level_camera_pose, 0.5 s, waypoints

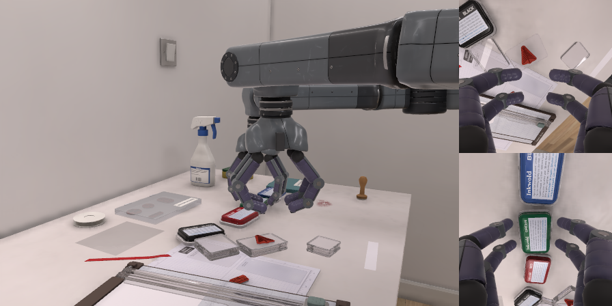R 78 298 1008, 0 100 1, 91 0 -41, 76, tips 22 -48 176, 22 47 176, -22 47 176, -22 -47 176. L 91 237 701, 4 100 1, 100 -4 4, 41, tips 22 29 156, 22 -30 156, -22 -29 156, -22 29 156. Camera 331, 0 18 98, 100 -2 0
R520575502500600501591500459076t500500500i500500500m500500500r500500500 L523559425504600501600496504041t500500500i500500500m500500500r500500500

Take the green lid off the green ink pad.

R520579502500600501591500459076t500499500 L531546421500600500600500504039i500501500
